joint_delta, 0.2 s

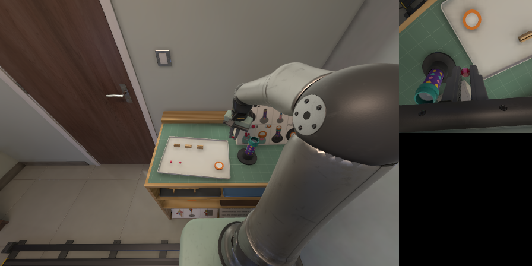R joints 14 7 11 116 -1 58 29, 444 -19 218, 0 1 -100, 51 86 0, 12. Torso joints 498. Camera 13 149 690, 69 -1 -72, -1 -100 0

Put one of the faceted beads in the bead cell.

R541515468481498504428496
